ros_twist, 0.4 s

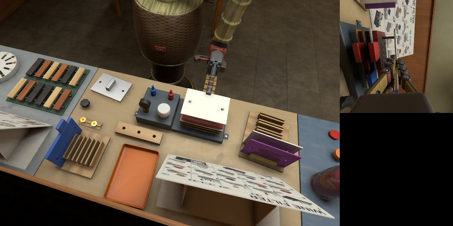R 482 277 129, 100 -3 -1, 1 0 100, 3. Base. Camera 983 227 785, -49 -10 -87, -23 97 2

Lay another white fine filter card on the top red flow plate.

twist: {linear: {x: 0.004, y: -0.003, z: -0.001}, angular: {x: 0.00, y: 0.00, z: 0.00}}
gripper: {position: 0.000}
cmd_vel: {linear: {x: 0.000, y: 0.000}, angular: {z: 0.000}}
